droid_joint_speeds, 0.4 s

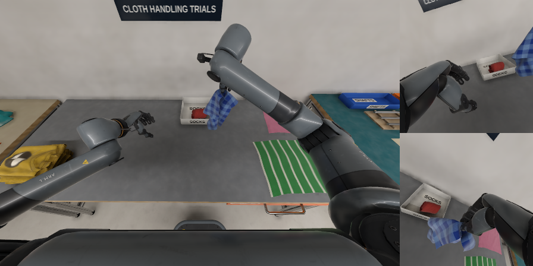R joints 57 37 -41 106 35 -104 69, 625 -98 1132, -1 0 -100, 97 -24 -1, 0, tips 15 38 124, 24 51 125, 6 51 126, -13 48 121. L joints -6 73 -19 139 23 -48 81, 500 215 1017, 22 -37 -90, -97 -16 -17, 55, tips 17 -11 123, 27 -83 125, 6 -83 125, -16 -82 121. Torso joints 713. Base. Head 0 52. Camera 125 0 1460, 62 0 -79, 0 -100 0

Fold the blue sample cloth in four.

[0.15, -0.27, -0.15, -0.16, -0.15, -0.22, 0.36, 1.00, 0.000, 0.000, 0.000, 0.000, 0.000, 0.000, 0.000, 0.000, 0.000, 0.000, 0.000, 0.000, -0.10, -0.62, -0.20, 0.00, -0.87, -0.23, 0.46, 0.43, 0.000, 0.000, 0.000, 0.000, 0.000, 0.000, 0.000, 0.000, 0.000, 0.000, 0.000, 0.000, 0.000, 0.000, 0.000, 0.000, 0.00, 0.00]
